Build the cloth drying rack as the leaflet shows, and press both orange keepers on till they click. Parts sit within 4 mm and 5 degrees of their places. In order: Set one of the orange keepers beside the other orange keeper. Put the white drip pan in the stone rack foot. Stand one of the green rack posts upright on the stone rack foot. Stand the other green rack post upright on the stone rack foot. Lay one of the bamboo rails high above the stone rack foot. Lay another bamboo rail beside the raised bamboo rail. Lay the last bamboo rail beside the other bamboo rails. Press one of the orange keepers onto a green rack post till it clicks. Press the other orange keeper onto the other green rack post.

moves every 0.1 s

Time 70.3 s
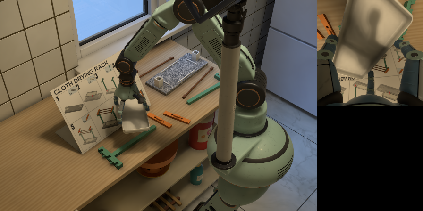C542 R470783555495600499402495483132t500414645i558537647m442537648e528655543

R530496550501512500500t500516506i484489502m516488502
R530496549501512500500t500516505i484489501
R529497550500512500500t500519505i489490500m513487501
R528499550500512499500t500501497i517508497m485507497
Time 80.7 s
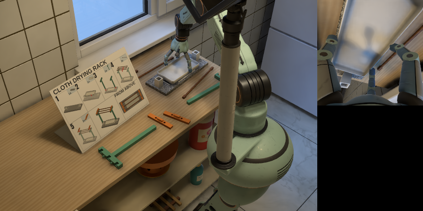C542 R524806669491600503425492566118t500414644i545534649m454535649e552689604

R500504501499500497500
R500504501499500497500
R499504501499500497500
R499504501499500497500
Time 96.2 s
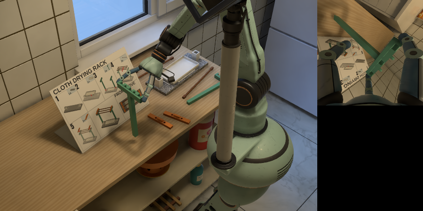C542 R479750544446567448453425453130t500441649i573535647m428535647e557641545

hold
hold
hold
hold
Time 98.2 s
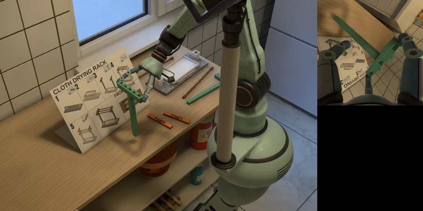C542 R479750544446567448453425453130t500441649i573535647m428535647e557641545

hold
hold
hold
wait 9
R501499503
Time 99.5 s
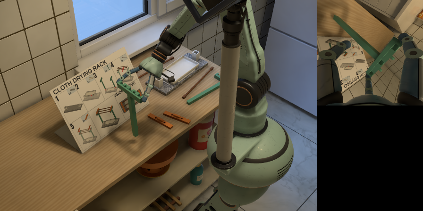C542 R479750544446567448453426453130t500441649i573535647m428535647e557641545

R502498508
R505497520500499500500
R508495531500499499500
R510493541500499499500
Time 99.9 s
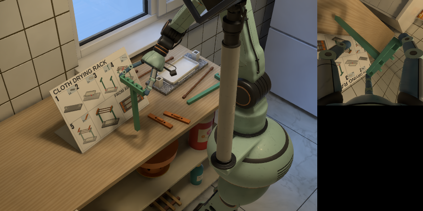C542 R482749554447567448453426452130t500441649i573535647m428534647e558642548

R512492548
R512492551500499500500
R512492551500499499500
R512493551500499499500
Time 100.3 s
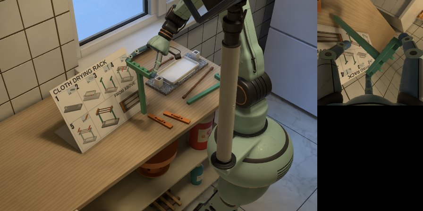C542 R487745576449568447453426451130t500441649i573535647m428534647e558644556

R513492552
R513492553500499500500
R513491555500498499500
R513492554
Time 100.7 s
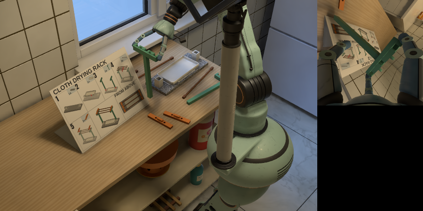C542 R493741600451568446453427450130t500441649i573535647m428534647e557650568

R512492552501499500500
R513492551
R512493551500499500500
R511496547
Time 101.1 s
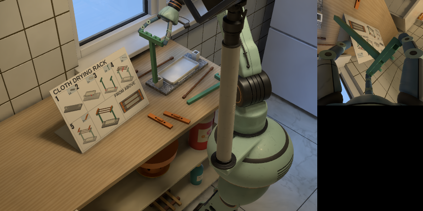C542 R498738620452568445454427449130t500441649i573535647m427534647e558659581

R510499542500499500500
R507504530
R504508518
R502507508
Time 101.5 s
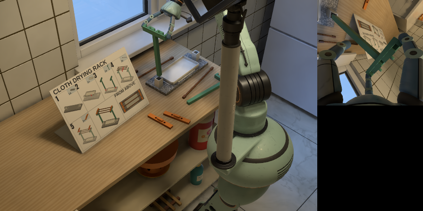C542 R502740634453568445454427449130t500441649i573535647m428534647e558668591

R500505502
R500502500
hold
hold
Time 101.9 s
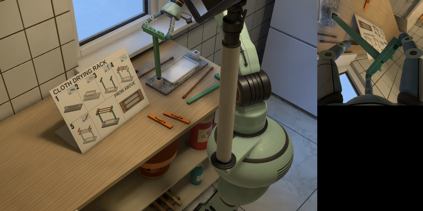C542 R502741634452568445454427449130t500441649i573535647m428534647e558668592

hold
hold
hold
hold
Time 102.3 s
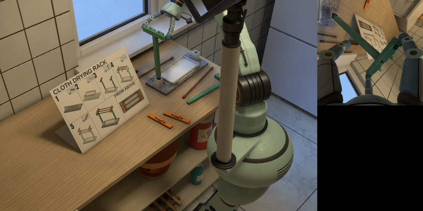C542 R502741634452568445454427449130t500441649i573535647m428534647e558668592

hold
hold
hold
hold
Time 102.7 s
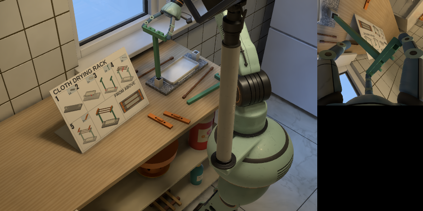C542 R502741634452568445454427449130t500441649i573535647m428534647e558668592

hold
hold
hold
hold
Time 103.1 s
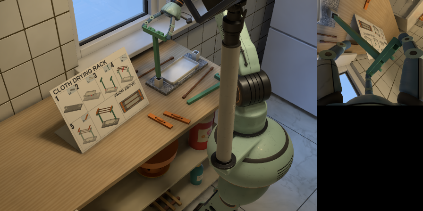C542 R502741634452568445454427449130t500441649i573535647m428534647e558668592

hold
hold
hold
hold
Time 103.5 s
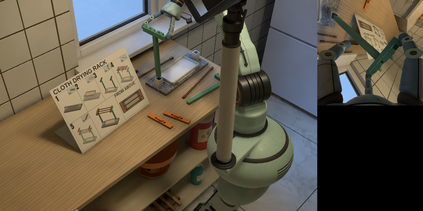C542 R502741634452568445454427449130t500441649i573535647m428534647e558668592

hold
hold
hold
hold
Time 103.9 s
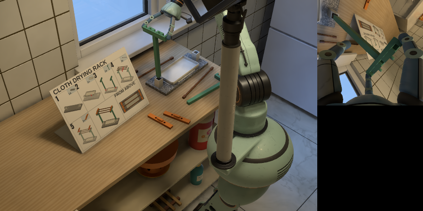C542 R502741634452568445454427449130t500441649i573535647m428534647e558668592

hold
hold
hold
hold
hold
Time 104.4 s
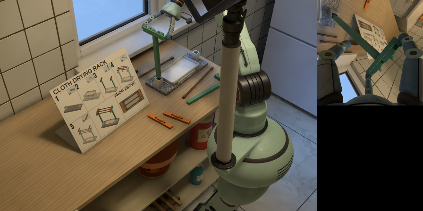C542 R502741634452568445454427449130t500441649i573535647m428534647e558668592

hold
hold
hold
hold
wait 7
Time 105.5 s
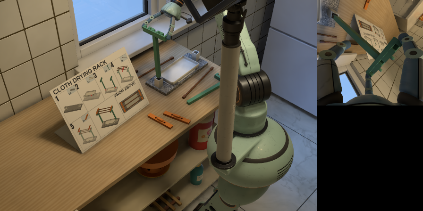C542 R502741634452568445454427449130t500441649i573535647m428534647e558668592

hold
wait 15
R500500500
R500501499
R501503499
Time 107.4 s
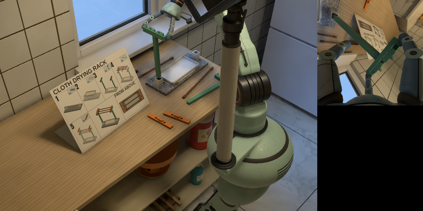C542 R502741634452568445454427449130t500441649i573535647m428534647e558668592

R501504500
R501505500
R501505500
R500505500
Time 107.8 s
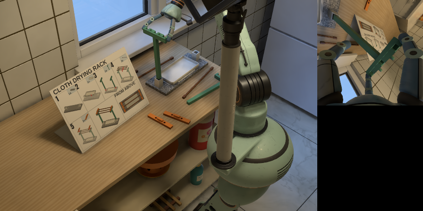C542 R502743634452568445454427449130t500441649i573535647m428534647e558669592

R500505500
R500505500
R502504501
R503504502499500501500
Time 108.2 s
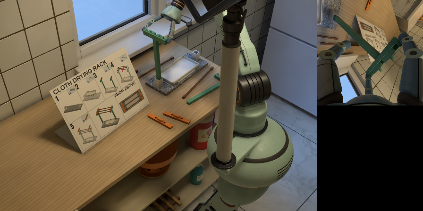C542 R502745634452568445454427449130t500441649i573535647m427534647e558670593

R503503503498500502500
R503502504
R503502504499500501500
R503503503498500501500
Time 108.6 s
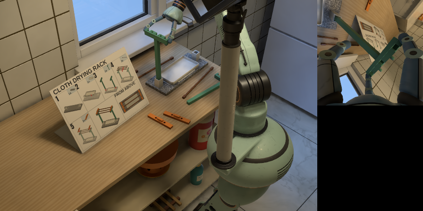C542 R503747636451566443456425450130t500441649i573535647m428534647e558672595

R503503503498500502500
R503503504498500502500
R504503504498500501500
R504503503498500501500
